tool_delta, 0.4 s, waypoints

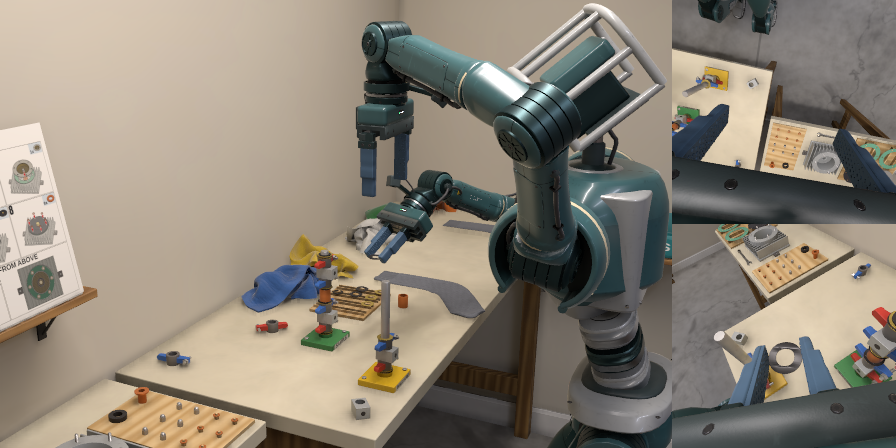R 84 546 1606, -62 57 -53, -65 0 76, 33. L 75 297 1229, 0 100 0, -46 0 -89, 110. Base. Camera 1605, 0 29 96, 100 0 0

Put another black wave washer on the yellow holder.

R515429526513500492497 L500500500
